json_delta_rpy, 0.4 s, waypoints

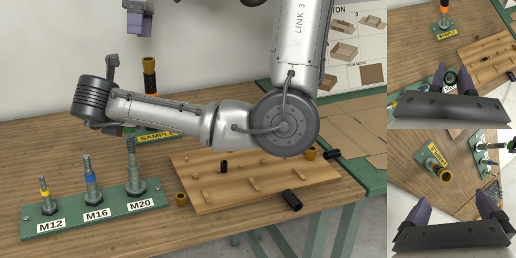R 481 -1 301, -8 41 -91, -25 87 41, 94. L 354 286 216, 12 -74 -67, -99 -16 0, 28. Base. Camera -68 915 672, 33 -77 -55, -92 -39 -1

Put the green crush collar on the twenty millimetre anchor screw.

{"right": {"position": {"x": -0.1, "y": 0.0, "z": 0.0}}, "left": {"position": {"x": 0.0, "y": -0.4, "z": -33.6}, "rotation": {"roll": 0.2, "pitch": 0.0, "yaw": 0.1}, "grip": 0.25}, "base": {"forward": 0.0, "left": -0.1, "turn_left": 0.0}}
